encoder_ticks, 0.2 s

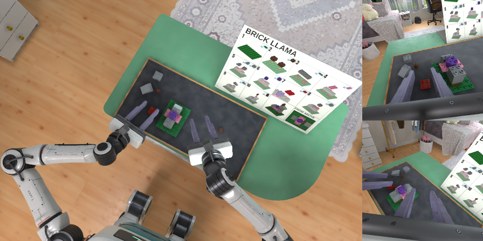R joints 99 29 -69 97 -107 71 35, 588 -3 972, 62 45 -63, 59 -81 0, 41. L joints 94 60 -85 126 -134 64 65, 576 195 872, 84 -16 -52, -19 -98 0, 46. Torso joints 136. Camera 418 -13 1877, 16 8 -98, 40 -92 -1
3179,2378,1258,3156,835,2861,2449,41,3119,2736,1081,3480,521,2776,2782,46,136

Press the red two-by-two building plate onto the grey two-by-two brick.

3153,2445,1282,3180,874,2836,2369,41,3093,2735,1074,3484,484,2769,2806,46,136
